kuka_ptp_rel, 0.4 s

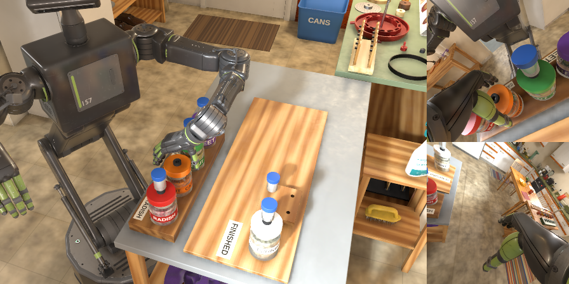R joints 52 83 -10 128 87 -98 39, 359 -352 280, 0 0 -100, 100 0 0, 96, tips 15 -12 123, 21 106 124, 4 106 125, -13 107 122, -28 104 102. L joints 89 26 -86 85 126 -94 -90, 404 62 135, 0 0 -100, 88 48 0, 95, tips 15 8 124, 21 -102 125, 4 -102 125, -12 -102 122, -28 -101 104. Torso joints 376. Base. Camera 1112 -414 991, -56 48 -68, 65 76 0

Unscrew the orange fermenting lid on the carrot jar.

L: PTP_REL {A1 -0.12, A2 0.02, A3 -0.03, A4 0.09, A5 -0.10, A6 0.11, A7 0.00}
L: GRIP(89.5)
L: SET_thumb({thumb_x 0.0, thumb_y -6.5, thumb_z 0.0})
L: SET_index({index_x 0.1, index_y 6.4, index_z 0.2})
L: SET_middle({middle_x 0.0, middle_y 6.1, middle_z 0.0})
L: SET_ring({ring_x 0.0, ring_y 5.6, ring_z 0.0})
L: SET_little({little_x 0.6, little_y 5.0, little_z 1.9})
